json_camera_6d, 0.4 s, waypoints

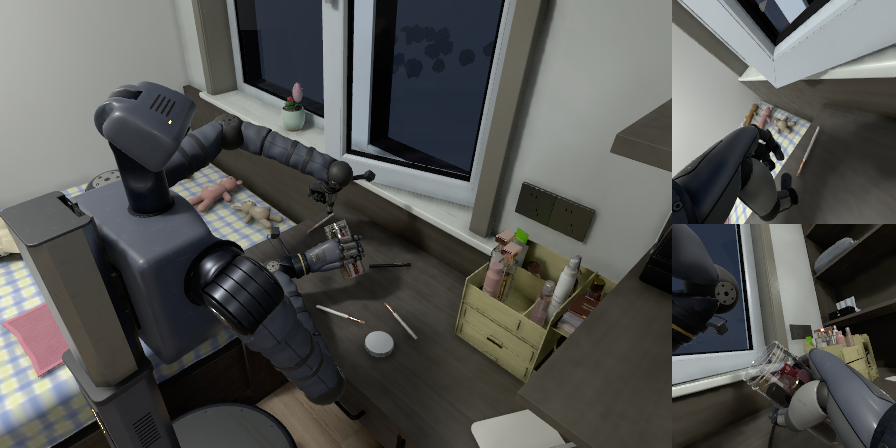R 37 55 1229, 65 -11 75, 69 -34 -64, 36, tips 14 21 125, 20 81 127, 4 63 125, -13 74 121, -28 82 109. L -34 -51 1397, -13 77 63, 31 63 -71, 10, tips 18 -29 106, 18 -65 108, 6 -43 74, -10 -40 66, -22 -39 59. Base. Camera 880, 0 -82 -57
{"right": {"position": [0.037, 0.055, 1.229], "rotation": [-0.325, -0.935, 0.140, 0.691, -0.336, -0.641], "gripper": 0.036, "thumb": [0.014, 0.021, 0.125], "index": [0.020, 0.081, 0.127], "middle": [0.004, 0.063, 0.125], "ring": [-0.013, 0.074, 0.121], "little": [-0.028, 0.082, 0.109]}, "left": {"position": [-0.034, -0.051, 1.397], "rotation": [0.941, -0.107, 0.321, 0.313, 0.635, -0.707], "gripper": 0.010, "thumb": [0.018, -0.029, 0.106], "index": [0.018, -0.065, 0.108], "middle": [0.006, -0.043, 0.074], "ring": [-0.010, -0.040, 0.066], "little": [-0.022, -0.039, 0.059]}, "base": [0.000, 0.000, 0.000]}

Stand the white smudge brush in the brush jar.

{"right": {"position": [0.037, 0.055, 1.229], "rotation": [-0.324, -0.935, 0.142, 0.691, -0.337, -0.640], "gripper": 0.020, "thumb": [0.014, 0.053, 0.118], "index": [0.020, 0.071, 0.127], "middle": [0.004, 0.053, 0.122], "ring": [-0.013, 0.079, 0.121], "little": [-0.028, 0.075, 0.110]}, "left": {"position": [-0.065, -0.038, 1.463], "rotation": [0.671, -0.486, 0.560, 0.740, 0.399, -0.541], "gripper": 0.010, "thumb": [0.018, -0.029, 0.106], "index": [0.018, -0.065, 0.108], "middle": [0.006, -0.043, 0.074], "ring": [-0.010, -0.040, 0.065], "little": [-0.021, -0.039, 0.060]}, "base": [0.000, 0.000, 0.000]}
